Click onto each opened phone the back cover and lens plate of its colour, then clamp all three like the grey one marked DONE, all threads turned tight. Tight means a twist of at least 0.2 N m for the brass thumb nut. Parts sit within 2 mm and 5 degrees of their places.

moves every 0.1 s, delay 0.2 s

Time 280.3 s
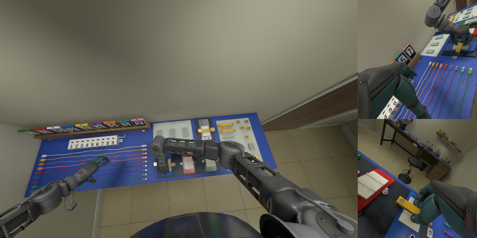C569 R480708251500600500511500401026t515526624i524567625m506567625r490542557e556634261 L394678244500600500456500410096t515512623i521394624m504394625r487393622e365556175 E491569

R500496500i500499500r500499505
R500492500
R500487500
R500485500
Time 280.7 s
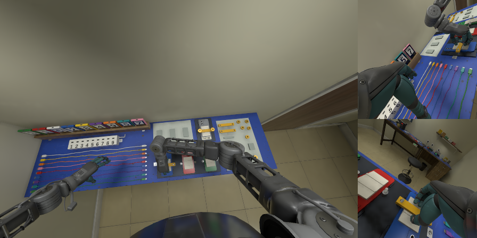C569 R480707251500600500511500401029t515525624i524569625m506569625r490541564e556634261 L394678244500600500456500410096t515512623i521394624m504394625r487393622e365556175 E491569

R500486500
R500489500
R500494500
hold
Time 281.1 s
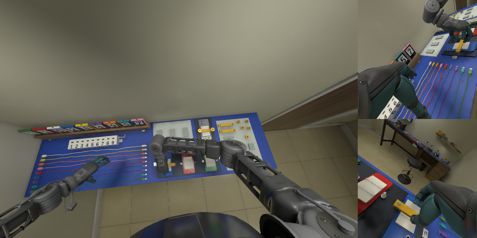C569 R479701251500600500511500401029t515525624i524569625m506569625r490541566e558633262 L394678244501600500456500410096t515512623i521394624m504394625r487393622e365556175 E491569

hold
R503492502500503500500
R507485504500506500500t500499500i500501500m500501500
R513486507500510500500
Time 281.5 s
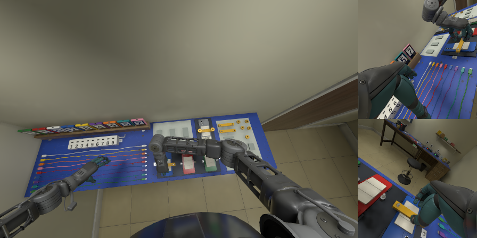C569 R479700251500600500511500401029t515525624i524569625m506569625r490541566e558633262 L394678244500600500456500410096t515512623i521394624m504394625r487393622e365556175 E491569

R517492509500513500500m500501500
R521497510500517500500
R523499512499519500500
R524500513499519500500
